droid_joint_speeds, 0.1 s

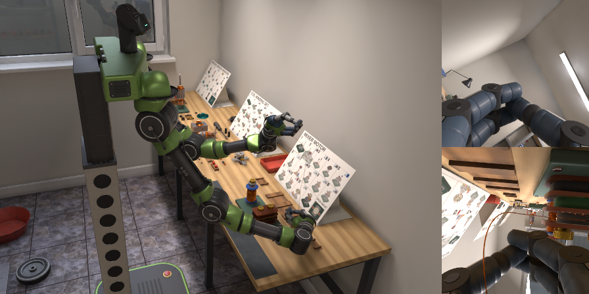R joints 29 26 51 90 -75 150, 627 -267 98, 8 97 -24, -98 3 -19, 0, tips 0 2 141, 12 1 145, -12 2 145. L joints -38 37 75 145 -62 34, 561 -320 543, 23 -87 44, -55 25 79, 0, tips 0 0 143, 12 -2 145, -12 -2 145. Torso joints 610. Base. Camera -110 -1357 1074, 31 83 -47, 94 -34 3

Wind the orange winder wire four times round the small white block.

[0.21, -0.36, 0.46, 0.09, -0.23, 0.24, 1.00, 0.000, 0.000, 0.000, 0.000, 0.000, 0.000, 0.000, 0.000, 0.000, -0.03, 0.05, 0.07, -0.04, 0.12, 0.06, 1.00, 0.000, 0.000, 0.000, 0.000, 0.000, 0.000, 0.000, 0.000, 0.000, 0.000, 0.000, 0.000, 0.00]
